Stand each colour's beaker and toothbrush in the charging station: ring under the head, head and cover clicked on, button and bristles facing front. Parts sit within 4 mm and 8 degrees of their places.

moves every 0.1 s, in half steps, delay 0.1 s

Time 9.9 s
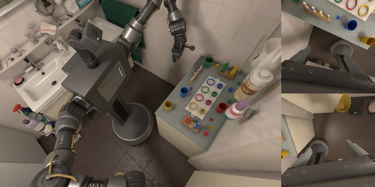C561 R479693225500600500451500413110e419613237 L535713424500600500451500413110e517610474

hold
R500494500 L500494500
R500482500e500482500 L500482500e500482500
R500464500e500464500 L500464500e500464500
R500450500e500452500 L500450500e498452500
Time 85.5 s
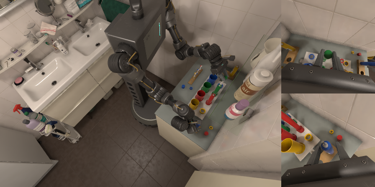C561 R560751315566574514521500402048e499722365 L607713379550576458436500423025e550721453

L500502500
L500504500
L500510500
L500518500
L500526502
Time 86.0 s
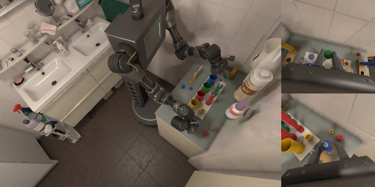C561 R560751315566574514520500402048e499722365 L607714379550576458436500423025e550721454

L500530502
L500534500
L502538498
L502536498
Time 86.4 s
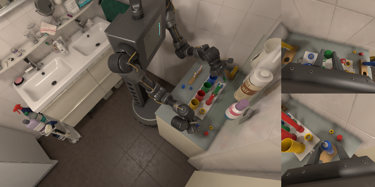C561 R560751315566574514520500402048e499722365 L607720379550576458436500423025e551722458

L502536500502500502500
L504530499
L504506499
L502488502
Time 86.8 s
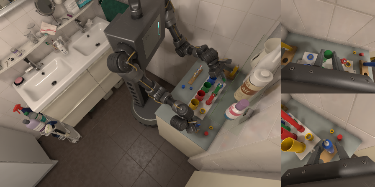C561 R559750315566574513520500402048e499722365 L606721379552574457436500423025e553722461

L502486500
hold
hold
hold
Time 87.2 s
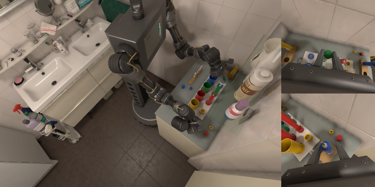C561 R560751315565574514521500402048e499722365 L607719379550576458436500423025e551722457

L500498500
hold
hold
L498498498
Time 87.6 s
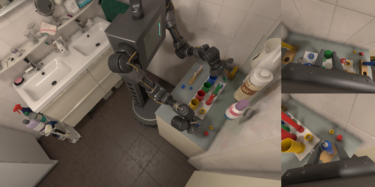C561 R560751315565574514520500402048e499722365 L607719379550576458436500423025e551722457

hold
L500498500
hold
hold
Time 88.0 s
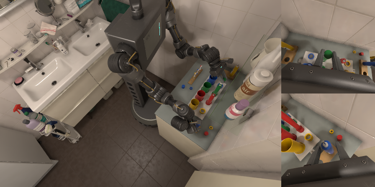C561 R560751315566574514520500402048e499722365 L607719379550576458436500423025e551722457

hold
L500506500
L500512500500500500517
hold
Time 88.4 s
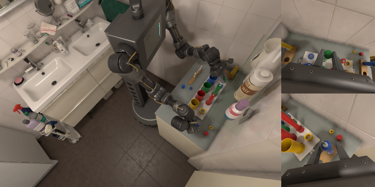C561 R560751315566574514520500402048e499722365 L607719378550576458436500423025e551722457

L498504500
hold
L496500503
L484494514
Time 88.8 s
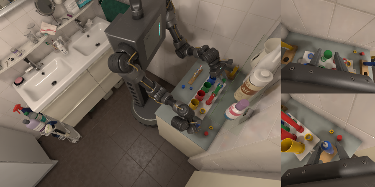C561 R560751315566574514520500402048e499722365 L607720378550576458436500423042e551722458

L472490528500498500500
L471498551500492502500
L484512571503484504500
L502530587505478505500
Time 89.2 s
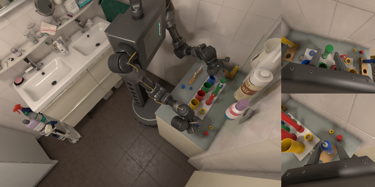C561 R560751315566574514520500402048e499722365 L602719384551576459438500422042e548725461

L516546597505476505500
L524556600503476506500
L526558599503478504500
L526556595503480504500
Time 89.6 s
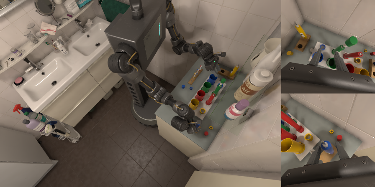C561 R560751315566574514521500402048e499722365 L605727402553579469450500413042e547728476

L524556596502484502500
L522558594500486500500
L518558594500488500500
L515556591500492500500
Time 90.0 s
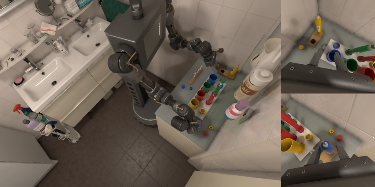C561 R560751315566574514521500402048e499722365 L609739421555580476461500408042e542730492

L512554585500494498500
L508548572
L509540561499498496500
L508532543e481494537
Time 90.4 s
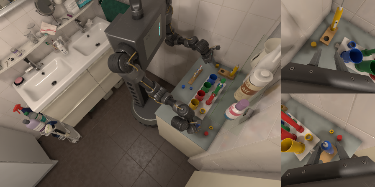C561 R560751315566574514520500402048e499722365 L612749438557579479465500406042e532731504

L510524529e499492535
L508514515e503494518
Le499500504
Le500500502
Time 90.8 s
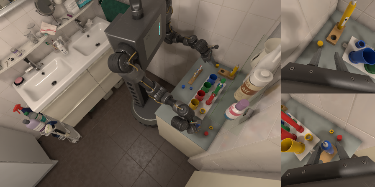C561 R560751315566574514520500402048e499722365 L614755444558579479465500406042e530730510

Le500502502
Le500500500
Le498500500
Le500500500
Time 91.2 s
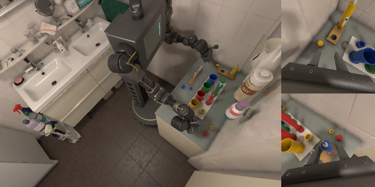C561 R560751315566574514520500402048e499722365 L614755444558579479465500406042e530730510

Le500502502
R500500500500500500473
hold
hold
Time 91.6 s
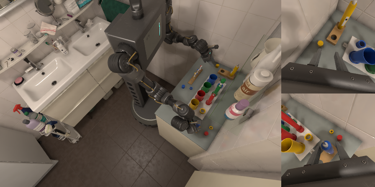C561 R560751315566574514520500402048e499722365 L614755444558579479465500406042e530730510

hold
hold
hold
R500496500 L498500502500502498500
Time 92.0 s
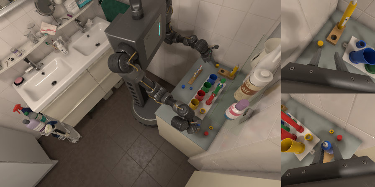C561 R560751315566574514520500402027e499722365 L614755444558579479465500406042e530730510

R500474500500500500493e487506494 L492508515497510492500
R498448500500502500504e475512492 L480516531494522487500e453488553
R491434507500506500500e465516499 L463522540491530483500
R486436514500510498500e467518507 L453522537491532483500
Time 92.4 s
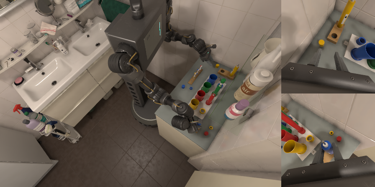C561 R560745315565575513520500402027e496723364 L612757448560575471457500410042e526729515

R488458512e471514494 L463514524494522489500
R497482507502504498500e476508475
Re480504458
Re479504454 L501502496500500500487
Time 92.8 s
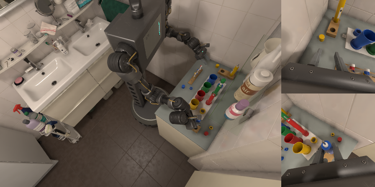C561 R558737317566574510515500401027e490726362 L606759452560570461446500416042e517725527

R493488507500504500500 L478510499497510496500
R479468525500512500500 L446520504493524491500
R473456538500516500500e438516477 L419530498492534489500
R472458544500516500500e438514475 L409534483490536489500
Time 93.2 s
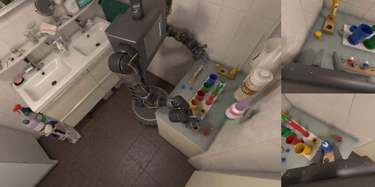C561 R557734319566574507510500400027e484728356 L600762452558566453438500422029e514724530

R478464542500512500500e446510475 L428532460493532493500
R483470539502512500500e452508479 L460528447495524497500
R489472538502512500500e458504476 L495520448498514498500
R490474540502512500500e462502473 L514516460
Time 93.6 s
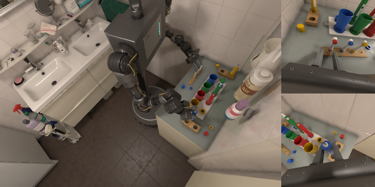C561 R552727328567575500500500400027e472730351 L587768444551562440424500435029e507722533

R490474542500510498500e466500475 L517508475500502500500
R492476540500508498500e470496472 L508502489
R493478537502508498500
R495480535502508500500
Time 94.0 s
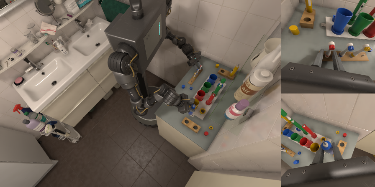C561 R551723335567574496494500400027e465730345 L590769440550561439423500437029e510724528

R499482535502508500500e486490458
R501482534500506500500e491486453
R501484534500506500500e497486462
R503484536500506500500e502488471
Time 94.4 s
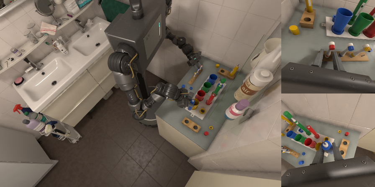C561 R550719342566575492489500401027e462728337 L590769440550562439423500437029e510724528

R505484538502506498500e509488477
R508484539502506498500e517488479
R512484543502508500500e528490486
R515484548500508500500
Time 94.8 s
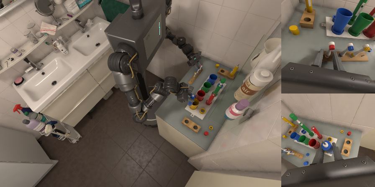C561 R552717350566574489484500401027e463725331 L590769440550562439423500437029e510724528

R522484553500508500500
R529484559502508500500
R542488569502510500500
R556490581502510500500
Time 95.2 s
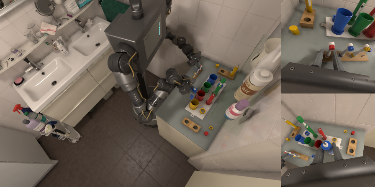C561 R556714360565574485478500402027e472723330 L590769440550562439423500437029e510724528

R571496587500510500500
R581502585502508500500
R588510580502508500500
R595516573502506500500
